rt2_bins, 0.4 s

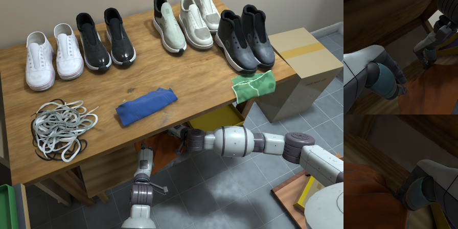R 935 79 383, 42 10 -90, 87 22 44, 0, tips 17 61 149, 31 56 152, 5 66 156. L 817 228 446, 58 -23 -78, -72 29 -63, 2, tips 21 -45 154, 30 -68 155, 6 -68 155. Base. Camera 342 345 1495, 50 -25 -83, -43 -90 1

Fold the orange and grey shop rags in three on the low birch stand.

0 128 128 128 128 128 128 255 128 128 128 128 128 128 128 128 128 182 124 123 134 143 106 255 129 122 126 128 133 127 128 131 127 128 128 128
